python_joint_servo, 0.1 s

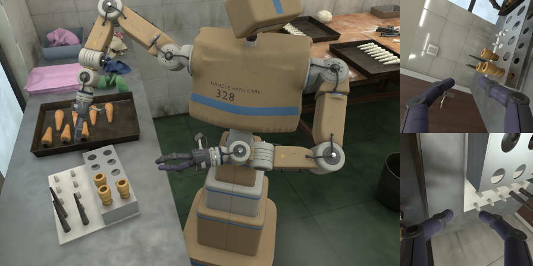R joints 33 125 -72 121 -11 0 62, 283 -600 114, 58 -8 -81, 68 60 43, 40, tips 0 -29 146, 0 28 146. L joints 57 6 -75 93 -8 -17 82, 424 -198 210, 35 -93 -10, -43 -7 -90, 37, tips 0 27 146, 0 -26 146. Torso joints 494. Base. Camera 1025 70 863, -75 -19 -63, -24 97 0
right.servo_j([0.576, 2.178, -1.263, 2.108, -0.197, -0.005, 1.087])
right.gripper.move(0.040)
right.move_thumb(0.000, -0.029, 0.146)
right.move_index(0.000, 0.028, 0.146)
left.servo_j([0.996, 0.106, -1.312, 1.618, -0.138, -0.288, 1.423])
left.gripper.move(0.037)
left.move_thumb(0.000, 0.027, 0.146)
left.move_index(0.000, -0.026, 0.146)
torso.move(0.494)
base.move(0.000, 0.000, 0.000)

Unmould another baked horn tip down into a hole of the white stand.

right.servo_j([0.587, 2.251, -1.325, 2.096, -0.238, 0.089, 1.263])
right.gripper.move(0.048)
right.move_thumb(0.000, -0.033, 0.146)
right.move_index(0.000, 0.032, 0.146)
left.servo_j([1.043, 0.109, -1.368, 1.628, -0.109, -0.290, 1.350])
left.move_index(0.000, -0.027, 0.146)
